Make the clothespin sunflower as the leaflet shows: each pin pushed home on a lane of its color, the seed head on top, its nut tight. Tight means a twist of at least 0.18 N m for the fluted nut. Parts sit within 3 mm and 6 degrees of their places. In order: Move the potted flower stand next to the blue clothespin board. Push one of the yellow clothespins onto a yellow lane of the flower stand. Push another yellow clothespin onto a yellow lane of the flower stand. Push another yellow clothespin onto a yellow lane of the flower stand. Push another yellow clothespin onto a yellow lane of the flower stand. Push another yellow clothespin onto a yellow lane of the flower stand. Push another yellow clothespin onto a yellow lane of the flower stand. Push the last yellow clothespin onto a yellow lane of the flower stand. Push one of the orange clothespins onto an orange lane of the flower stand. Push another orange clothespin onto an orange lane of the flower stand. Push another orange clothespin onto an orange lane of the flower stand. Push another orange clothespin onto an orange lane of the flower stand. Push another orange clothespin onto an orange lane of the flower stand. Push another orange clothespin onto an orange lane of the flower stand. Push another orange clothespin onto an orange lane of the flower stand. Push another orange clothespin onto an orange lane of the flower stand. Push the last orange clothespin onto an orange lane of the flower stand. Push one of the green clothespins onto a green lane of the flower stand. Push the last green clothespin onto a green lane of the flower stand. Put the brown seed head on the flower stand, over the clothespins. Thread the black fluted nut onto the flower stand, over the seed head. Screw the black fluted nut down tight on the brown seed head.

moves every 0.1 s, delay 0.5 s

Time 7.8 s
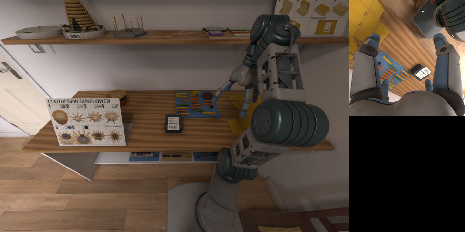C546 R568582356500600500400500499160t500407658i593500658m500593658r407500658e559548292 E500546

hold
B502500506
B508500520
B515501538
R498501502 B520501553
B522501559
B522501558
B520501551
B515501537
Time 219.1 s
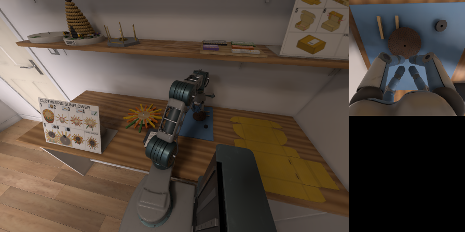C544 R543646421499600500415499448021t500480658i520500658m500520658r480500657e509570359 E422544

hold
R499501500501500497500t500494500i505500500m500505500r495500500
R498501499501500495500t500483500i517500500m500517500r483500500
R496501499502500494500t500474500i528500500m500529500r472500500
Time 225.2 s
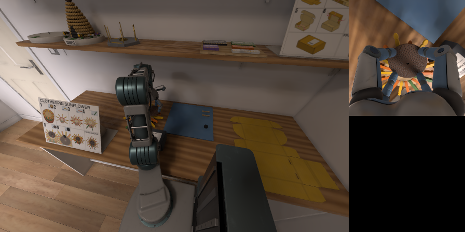C544 R457631407502600500462501408082t500452657i551500657m500553657r450500657e465552336 E422544

hold
hold
hold
R500500500
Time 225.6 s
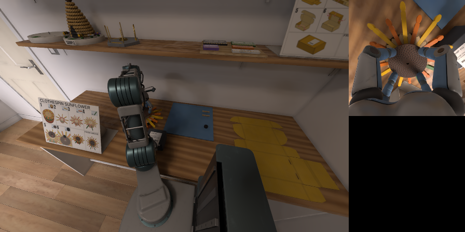C544 R443632404501600500465500406082t500452657i551500657m500553657r450500657e459553335 E422544

R500501501
R500502501
hold
R500502500
R500503500
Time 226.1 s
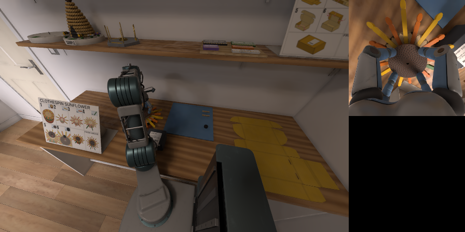C544 R443632405500600500465500406082t500452657i551500657m500553657r450500657e459553335 E422544

R500504500
R500505499
R500500500
hold
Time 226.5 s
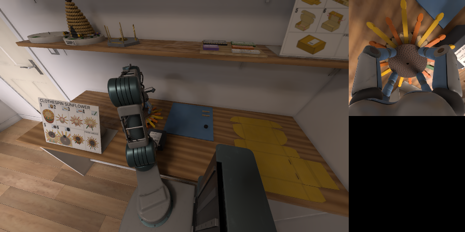C544 R443633405500600500465500406082t500452657i551500657m500553657r450500657e458553336 E422544

hold
hold
hold
hold
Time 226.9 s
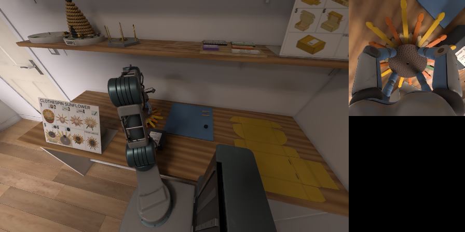C544 R443634405500600501465501406082t500452657i551500657m500553657r450500657e458553336 E422544

R500499499
R501498499
R501498499
R500500500500501500500
R500501500
R500503500
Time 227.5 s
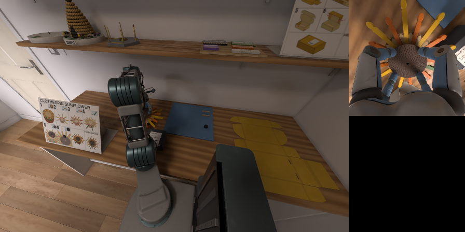C544 R443634405500600500465500406082t500452657i551500657m500553657r450500657e458553336 E422544

R500504499
R500505499
R500505500
R500505500
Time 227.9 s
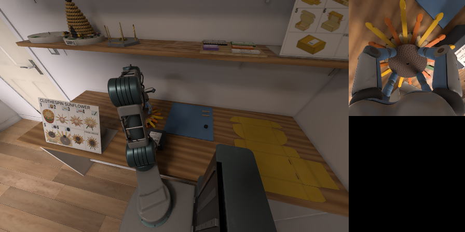C544 R443634405500600500465500406082t500452657i551500657m500553657r450500657e459553336 E422544

R500505500
R500505500
R500505500
R500505500
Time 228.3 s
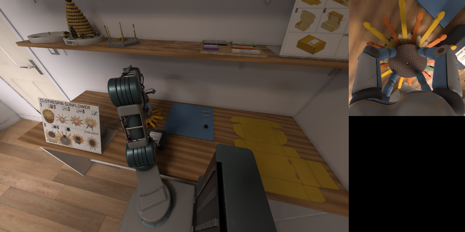C544 R443635404500600500465500406082t500452657i551500657m500553657r450500657e458553336 E422544

R500504500
hold
R500500500
hold
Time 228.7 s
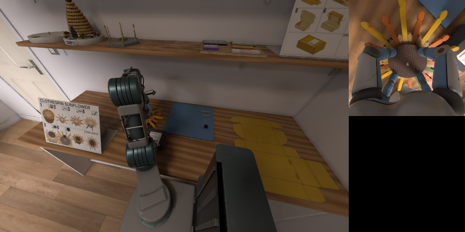C544 R443638405500600500465500406082t500452657i551500657m500553657r450500657e458553337 E422544

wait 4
R500499500t500509498m500488498
R500497500t500503499i495500499m500493499r504500499
R500491500t500495500i503500500m500501500r496500500
R500486500t500490500i507500500m500505500r492500500
R500489500t500489500i508500500m500506500r491500500
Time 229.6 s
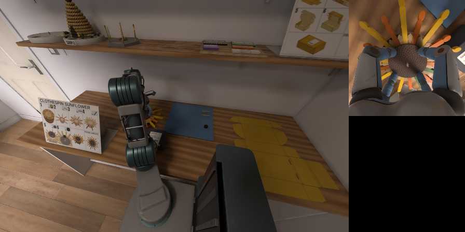C544 R443639405500600500465500406082t500452657i551500657m500553657r450500657e458553337 E422544

Rt500493500m500505500r494500500
Rt500498500i503500500
Ri501500500
R502499499t500506500i494500500m500494500r506500500
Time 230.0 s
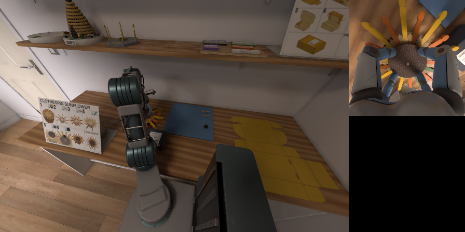C544 R443636405500600500465500406084t500450657i552500657m500553657r449500657e458553336 E422544

R509495499t500512500i488500500m500488500r512500500
R520492498t500512500i488500500m500488500r512500500
R537493496500503500500t500512500i488500500m500488500r512500500
R551496494500507500500t500512500i488500500m500488500r512500500
R560501494500512500500t500512500i488500500m500488500r511500500
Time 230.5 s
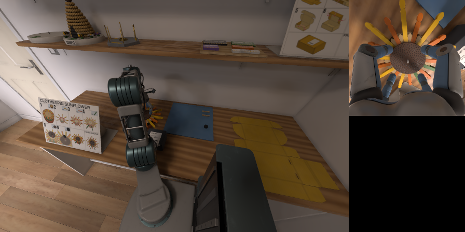C544 R443634405500600500465500406098t500441657i559500657m500558657r442500657e459553336 E422544

R564506494499515500500t500512500i488500500m500488500r511500500
R565509493499516500500t500501500i496500500m500496500r504500500
R565510493500516500500t500503499i494500498m500494498r506500498
R564511493500516500500t500503500i496500500m500495500r504500500
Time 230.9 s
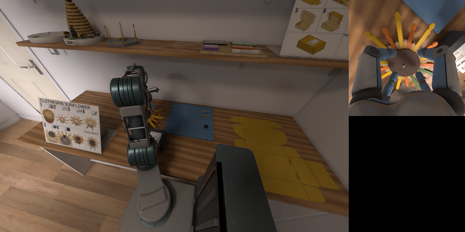C544 R452632404500600500463500407074t500454657i547500657m500547658r453500657e463552334 E422544

R564511493500516499500
R565512493500516499500i497500501
R565512492500516500500t500501500i498500500m500498500r501500500
R565512493500516500500t500505498i492500497m500492497r508500497
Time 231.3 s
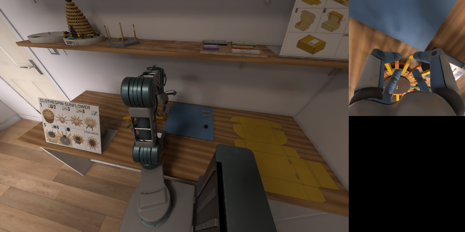C544 R479634401500600500445499416048t500467657i534500657m500534658r465500657e473551331 E422544

R564513494500516499500t500501499i498500499m500497499r502500499
R563514493500515499500t500500501i501500501m500501501r500500501
R562514493500514499500
R557516494500510499500m500504501
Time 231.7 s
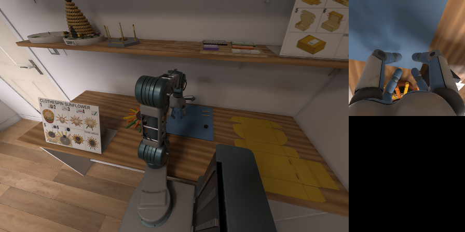C544 R507639398500600500427499432041t500470657i530500657m500530657r469500657e484551334 E422544

R548517495501505500500
R532517497501502500500m500501500
R518515498
R506509500
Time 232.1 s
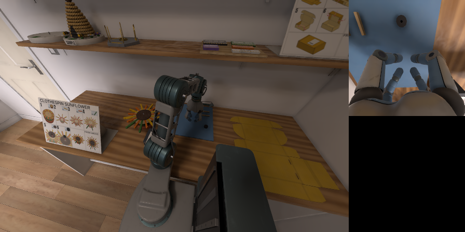C544 R535644395499600499413499451035t500472656i527500656m500526656r472500656e499554339 E422544

R501503500
R500500500500500499500
hold
R499500500
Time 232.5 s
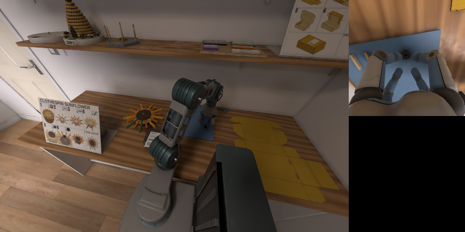C544 R556652392499600500408499460040t500471658i529500658m500529657r470500658e512559343 E422544

hold
R500501500
R500507500
R499513500
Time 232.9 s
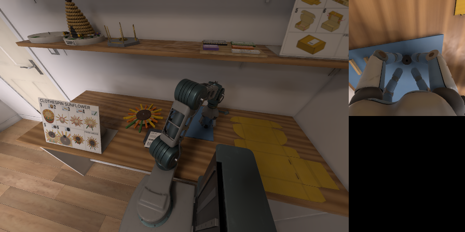C544 R558654392499600500408499460040t500471658i529500658m500530658r470500658e514560343 E422544

R499515500
R500512500
R500506500
hold
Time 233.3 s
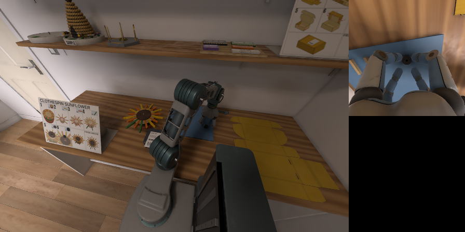C544 R558654392500600500408500460040t500471658i529500658m500530658r470500658e514560343 E422544

hold
R500500499
Rt500506500i494500500m500495500r505500500
R500500500
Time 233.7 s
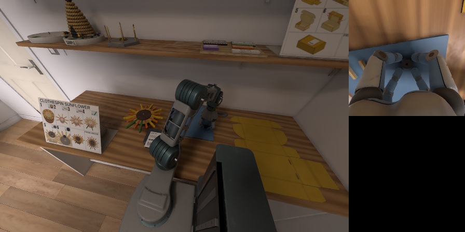C544 R557660392500600499408499460040t500471658i529500658m500529658r470500658e515562345 E422544

Rt500506500m500495500r505500500
Rt500506500i494500500m500495500r505500500
Rt500506500i494500500m500495500r505500500
Rt500506500i494500500m500495500r505500500
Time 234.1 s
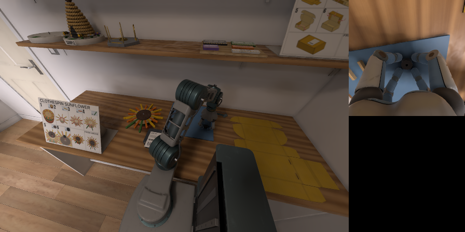C544 R557660392500600500408500460039t500471658i529500658m500529658r470500658e515562345 E422544

Rt500503499i498500499m500498499r501500499
Rt500505497i493500497m500493497r506500497
Rt500508495i489500494m500488494r511500495
Rt500510495i486500493m500486493r513500494
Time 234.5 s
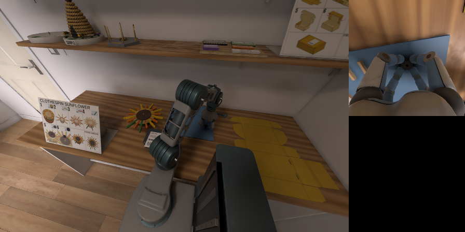C544 R557660392500600500408500460026t500479658i522500658m500524658r476500658e515562345 E422544

Rt500509496
hold
Ri488500494m500487494
hold
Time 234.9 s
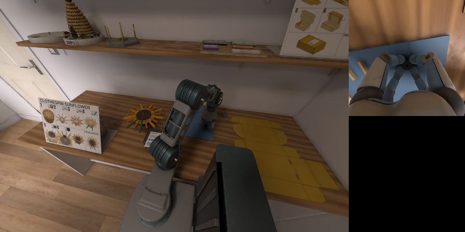C544 R557660392500600500408500460024t500480658i521500658m500523658r477500657e515562345 E422544

hold
R498488500
R493478500
R476476502500497500500
R458480505500494500500
R443482506500488500500
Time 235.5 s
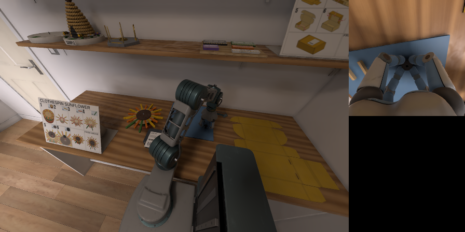C544 R557660392500600500408500460023t500481658i520500657m500523657r478500657e515562345 E422544

R437483506500483500500
R435484506500481500500
R434484506499481501500
R434484506499481501500
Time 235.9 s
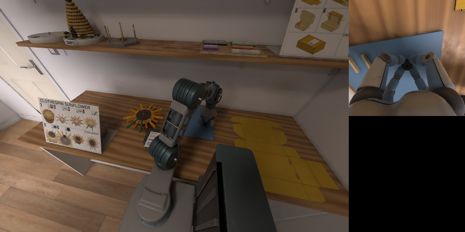C544 R553653393500600500409500459023t500481658i520500657m500523657r478500657e510559343 E422544

R434485507499481500500
R434487507500481500500
R433488506500481501500
R433489507500480501500
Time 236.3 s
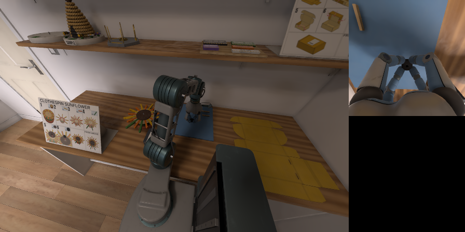C544 R527646396501600501420501440023t500481658i520500657m500523657r478500657e494553337 E422544

R433489507499480501500
R433491507499481500500
R434492507500483500500
R439493506500488501500
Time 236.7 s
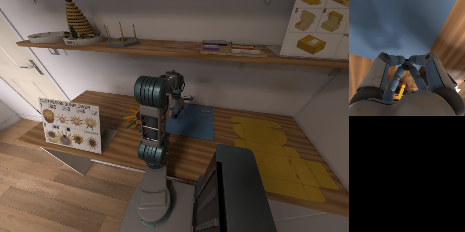C544 R498639398501600500441501420023t500481658i520500657m500523657r478500657e480551332 E422544

R447495505500494501500
R461498504
R474501503
R487502502
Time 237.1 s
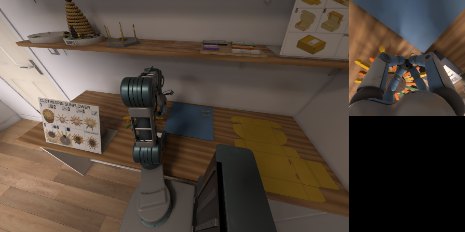C544 R469635401501600500466500406023t500481658i520500657m500523657r478500657e469551332 E422544

R496501500
hold
hold
hold
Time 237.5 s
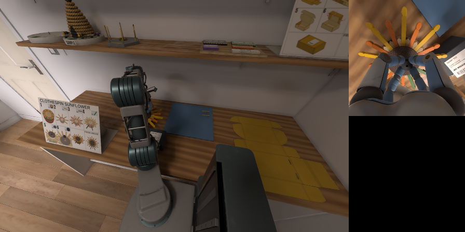C544 R446633403501600499478500403023t500481658i520500657m500523657r478500657e461552335 E422544

R500500500500499500500
R501500501
R501502502
R501502501
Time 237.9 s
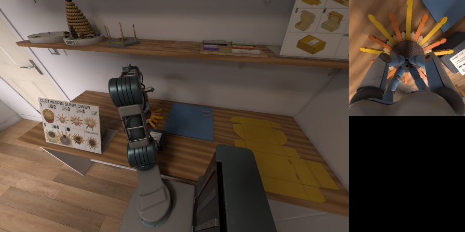C544 R443633404500600500478500403023t500481658i520500657m500523657r478500657e459552336 E422544

R501502500
R501502500
R500503500i487501494r511501495
R500504500t500508496i487501494r511501495
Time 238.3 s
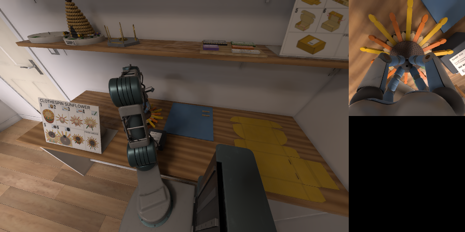C544 R443633404500600500478500402023t500481658i520500657m500523657r478500657e459552336 E422544

R500505500i487501494r512501495
R500506500i488501494r511501495
R500505500i488501494r511501495
R500503500i487501494r511501495
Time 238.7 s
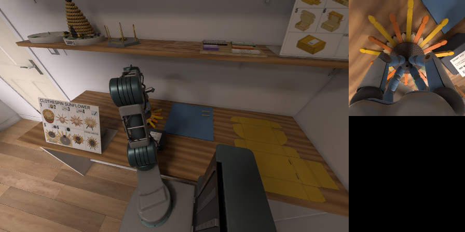C544 R444634404500600500478500402023t500481658i520500657m500523657r478500657e460553336 E422544

Ri487501494r512501495
Rt500508497i487501494r511501495
Ri487501494r511501495
Ri487502494r511502495
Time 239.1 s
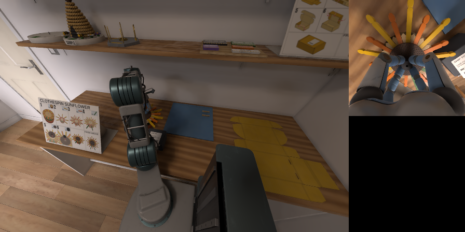C544 R444636404500600499478500402023t500481657i520500657m500523657r478500657e459553337 E422544

R500501501500512500500t500511495i483502491m500482491r516502492
R500501501500534500500t500512494i482502490m500480490r517502491
R499501500500549500500i482502490r517502491
R499501500501554500500i482502491r517502492
R499501501500554500500i482502491r517502492
R499501501500554500500i482502491r517502492
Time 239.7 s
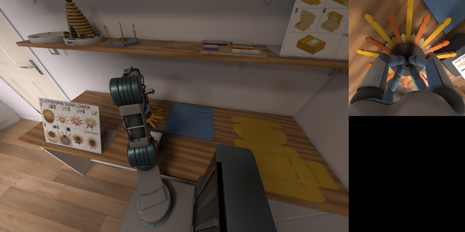C544 R444637404500600500476500403023t500481658i520500657m500523657r478500657e459553337 E422544

R499501501500554500500i482502491r517502492
R499501501500555500500i482502491r516502492
R499501502500555500500i482502491r517502492
R499501502500554499500i482502491r516502492
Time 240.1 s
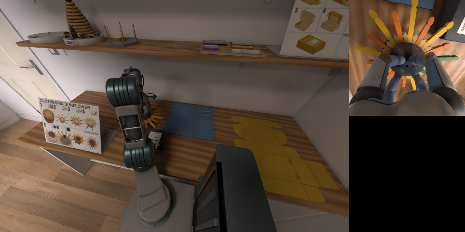C544 R444637404500600500419500441022t500481657i520500657m500522657r479500657e457553336 E422544

R499501502500554499500i482502490r516502492
R500501502501555500500i481502490r516502492
R500501502501555500500i482502491r516502492
R500501502500554500500i482502491r516502492
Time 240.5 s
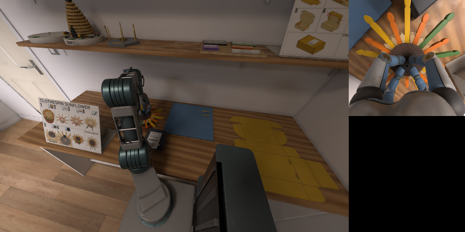C544 R443637404499600500402499518022t500481657i520500657m500522657r479500657e454553335 E422544

R500501502500554500500i482502491r516502492
R500501502501555500500i482502491r517502492
R501501502501555500500i482502491r517502492
R501501501500555500500i482502491r517502492
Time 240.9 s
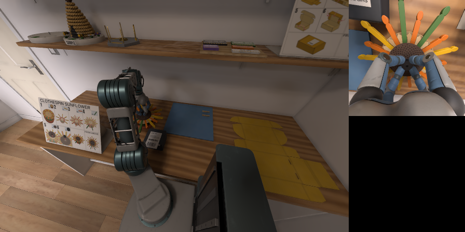C544 R443637404500600500444500583022t500481657i520500657m500522657r479500657e451554335 E422544

R501501501500555500500i482502491r517502492
R501501501500554500500i482502491r517502492
R501501501500554500500i482502491r517502492
R501501500500555500500i482502491r517502492
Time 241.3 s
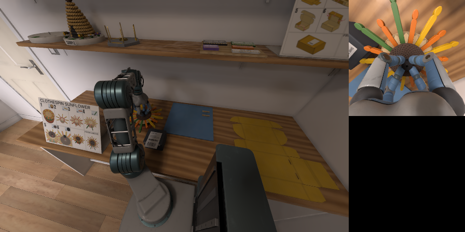C544 R443637404500600500521500598022t500481657i520500657m500522657r479500657e449554334 E422544

R501501500500555500500i482502491r517502492
R501501500500555500500i482502491r517502492
R501501499500554500500i482502491r517502492
R501501499500554500500i482502491r517502492
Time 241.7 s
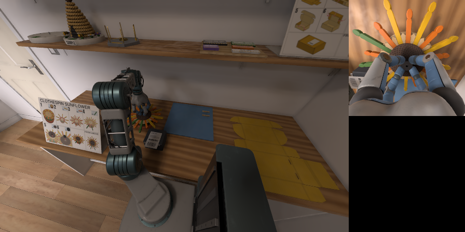C544 R443637404500600500585500553022t500481657i520500657m500522657r479500657e447555334 E422544

R501501499500555500500i482502491r517502492
R501501498500555499500i482502491r517502492
R500501498500544500500i482502491r517502492
R500501498500525500500i482502491r517502492
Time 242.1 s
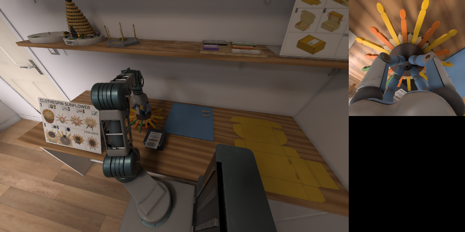C544 R443637404500600500597500475022t500481657i520500657m500522657r479500657e446556334 E422544

R500501498499511500500i482502491r517502492
R500501498499507500500i482502491r517502492
R500501498500506500500i482502491r517502492
R500501498500506500500i482502491r517502492
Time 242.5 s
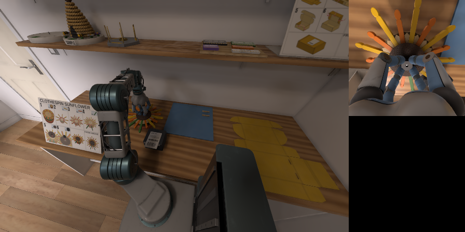C544 R443637404500600500551500414022t500481657i520500657m500522657r479500657e444557333 E422544

R500501498499506500500i482502491r517502492
R500501498499506500500i482502491r517502492
R500501498500507500500i482502491r517502492
R500501498500507500500i482502491r517502492
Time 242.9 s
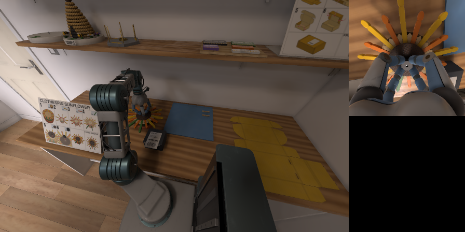C544 R443637404500600500534500406022t500481657i520500657m500522657r479500657e444558333 E422544

R499501498499506500500i482502491r517502492
R499501498499506500500i482502491m501481491r517502492
R498501499500506500500i482502491r517502492e493508499
R498501499500506500500i482502491r517502492e490514498
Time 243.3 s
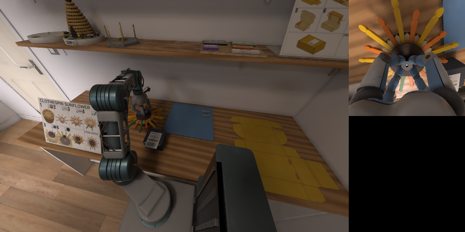C544 R443637404500600500525500403022t500481657i520500657m500522657r479500657e444558333 E422544

R499500500500506499500i482502491m501481490r517502492e489520498
R498499503500506499500i482502491m501481490r517502492e489531502
R498499502500506500500i482502491m501481490r517502492
R499501498501506500500t500511495i482502491m501480490r517502492
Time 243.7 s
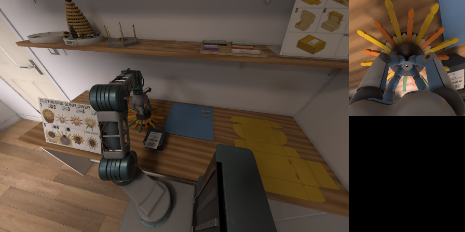C544 R443637404500600500516500401022t500481657i520500657m500522657r479500657e444558333 E422544

R500502497i482502491m501480490r517502492
Ri482502491m501480490r517502492
Ri482502491m501481491r517502492
Ri482502491m501481491r517502492
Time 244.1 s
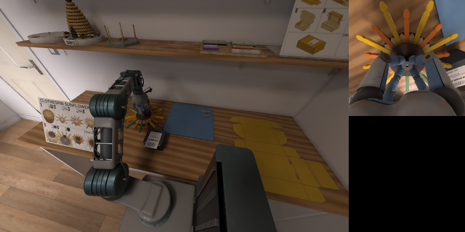C543 R443637405500600500506500400022t500481657i520500657m500522657r479500657e440569333 E422544

R500500500500500500500i482502491m501481491r517502492
Ri482502491m501481491r517502492
Ri482502491m501481490r517502491
Ri482502491m501481490r517502492
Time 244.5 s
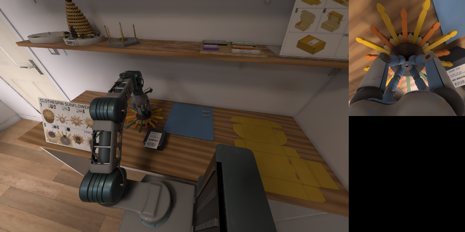C544 R443637404501600501503501400022t500481657i520500657m500522657r479500657e439570332 E422544

Rt500509496i486502494m501485493r513502494
R499500501500499500500t500503499i495501498m500495498r504501498
R499501499499498501500t500499500i501500500m500501500r499500500
R499501498499494501500t500497500i503500500m500503500r497500500
R499501498500487500500t500495500i505500500m500505500r495500500
R500500499500470500500t500492499i507500499m500507500r493500500
R500500500500455500500t500493499i505500500m500503500r495500500
R501500501500447500500r498500500
R500499500500445500500t500499500
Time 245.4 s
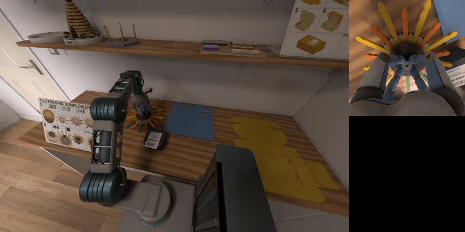C544 R443637404500600500505500400025t500479658i522500658m500523657r477500657e439570332 E422544

R500499499500445500500t500501500
R500500500500446500500
R500500500500446500500t500501500
R500500500500445500500
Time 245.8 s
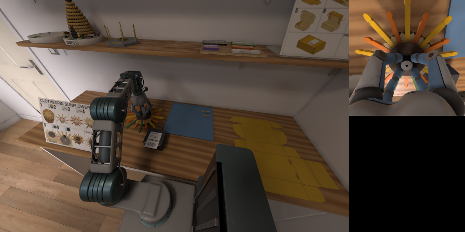C544 R443637404500600500553500415039t500471657i528500657m500529657r471500657e439570332 E422544

R500499500500445500500
R500499500500446500500
R500500500500446500500e498524501
R500500500500445500500e498530501
